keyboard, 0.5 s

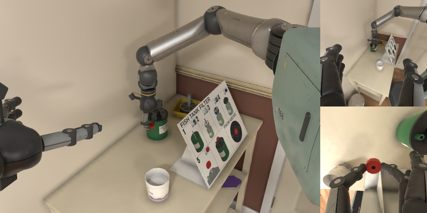R -63 712 964, 0 100 0, 44 0 90, 27, tips 0 -23 144, 23 81 144, 0 21 146, -23 80 144. L -195 278 391, 20 29 94, 97 7 -23, 126, tips 0 76 145, 23 -74 147, 0 -74 147, -23 -74 147. Base. Camera 1713, -2 54 84, 100 3 0

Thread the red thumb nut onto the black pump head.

R> d11 r38 w105 e6 x14
